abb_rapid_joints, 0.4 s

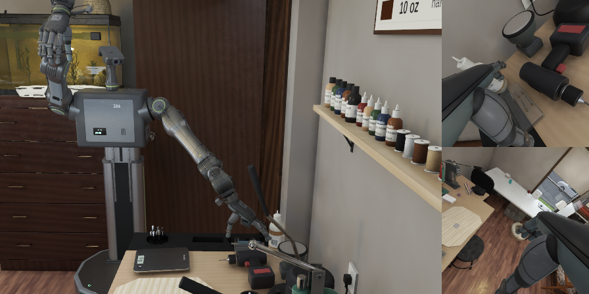R joints 121 10 36 14 -117 24, 711 4 810, 0 0 -100, 100 0 0, 114, tips 18 -13 147, 25 124 148, 5 125 149, -15 125 145, -33 123 122. L joints 30 42 68 9 -91 68, 665 675 78, -2 -8 -100, -22 -97 9, 114, tips 18 2 148, 32 -171 115, 5 -162 138, -12 -45 69, -25 -45 65. Torso joints 755. Camera 2211 570 902, -96 1 -27, 0 100 1
T_ROB_R: MoveAbsJ [121.2,10.3,36.0,14.2,-116.5,24.0], vmax, fine, tool0;
T_ROB_R: g_MoveTo 114.2;
T_ROB_R: Set_thumb [17.7,-12.7,147.0];
T_ROB_R: Set_index [25.1,124.1,148.4];
T_ROB_R: Set_middle [4.7,124.7,149.1];
T_ROB_R: Set_ring [-14.9,125.1,144.7];
T_ROB_R: Set_little [-33.4,123.0,122.4];
T_ROB_L: MoveAbsJ [29.9,42.1,68.4,8.8,-90.7,68.0], vmax, fine, tool0;
T_ROB_L: g_MoveTo 114.2;
T_ROB_L: Set_thumb [17.6,2.4,147.8];
T_ROB_L: Set_index [32.0,-170.8,115.4];
T_ROB_L: Set_middle [4.5,-161.7,137.9];
T_ROB_L: Set_ring [-11.9,-45.1,69.4];
T_ROB_L: Set_little [-25.4,-44.7,65.2];
Set_torso [755.0];

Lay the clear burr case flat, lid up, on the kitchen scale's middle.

T_ROB_L: MoveAbsJ [29.6,40.3,62.3,6.8,-84.4,68.5], vmax, fine, tool0;
T_ROB_L: Set_thumb [17.6,2.5,147.7];
T_ROB_L: Set_index [32.0,-170.8,114.7];
T_ROB_L: Set_middle [4.5,-161.8,137.8];
T_ROB_L: Set_ring [-12.1,-45.1,69.6];
T_ROB_L: Set_little [-24.7,-44.8,65.0];
